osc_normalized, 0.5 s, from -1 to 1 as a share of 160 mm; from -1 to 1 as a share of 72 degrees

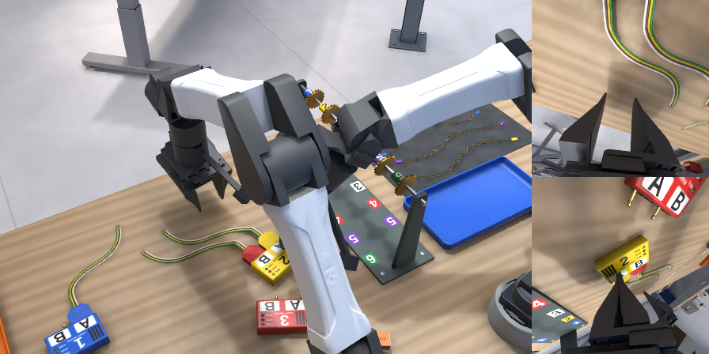R 318 207 31, 40 35 -84, -5 93 36, 0. L 478 250 30, 17 -11 -98, 4 99 -10, 44. Camera -134 587 757, 57 -43 -70, -61 -79 -1

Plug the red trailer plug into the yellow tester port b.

[0.002, 0.008, 0.215, 0.026, -0.017, 0.010, -0.27, -0.124, 0.025, -0.004, -0.014, 0.008, -0.092, -0.81]
